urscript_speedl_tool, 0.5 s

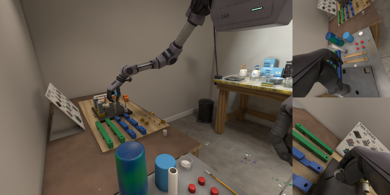R -238 323 919, -6 100 2, -85 -4 -53, 11, tips 15 33 124, 21 57 125, 5 60 125, -12 43 55, -28 40 51. L 268 168 174, 16 93 -34, 87 -30 -40, 65, tips 15 -7 125, 24 -86 125, 5 -87 125, -11 -40 66, -27 -37 60. Base. Camera 466, -2 32 95, 100 5 0

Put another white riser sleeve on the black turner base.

speedl(in_tool([0.004, -0.001, 0.062, 0.00, 0.00, 0.00]), a=5) # right
rq_move(255) # right
set_thumb([0.000, 0.000, 0.000]) # right
set_index([0.000, 0.000, 0.000]) # right
set_middle([0.000, 0.000, 0.000]) # right
set_ring([0.000, 0.000, 0.000]) # right
set_little([0.000, 0.000, 0.000]) # right
speedl(in_tool([0.000, 0.000, 0.000, 0.00, 0.00, 0.00]), a=5) # left
rq_move(83) # left
set_thumb([0.000, 0.000, 0.000]) # left
set_index([0.000, 0.000, 0.000]) # left
set_middle([0.000, 0.000, 0.000]) # left
set_ring([0.000, 0.000, 0.000]) # left
set_little([0.000, 0.000, 0.000]) # left
set_base([0.000, 0.000, 0.000])
